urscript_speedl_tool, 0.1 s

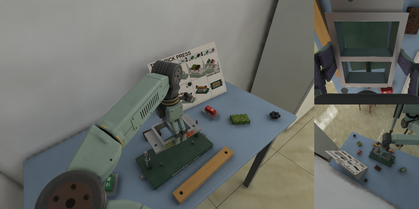R -4 499 420, 0 100 0, -47 0 88, 100. Base. Camera 665, -8 65 75, 99 12 0

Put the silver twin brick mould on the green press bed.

speedl(in_tool([-0.004, -0.006, 0.204, 0.01, -0.03, -0.22]), a=5)
rq_move(70)
set_base([0.000, 0.000, 0.00])
